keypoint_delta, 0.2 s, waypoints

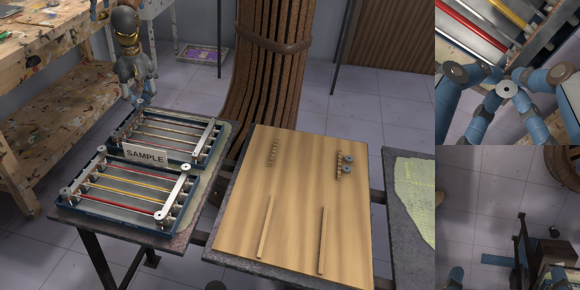R -420 493 1440, 0 100 0, 63 0 -77, 195, tips 0 -110 179, 109 0 179, 0 109 179, -109 0 179. L -276 652 999, 0 100 0, -44 0 -90, 21, tips 0 20 178, 22 1 178, 0 -21 178, -20 0 178. Camera 730, 0 65 76, 100 1 0

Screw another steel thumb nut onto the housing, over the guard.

R500500500501499500500500500 L500504501506499513494499486t501488493i480499488m500520489r519501490
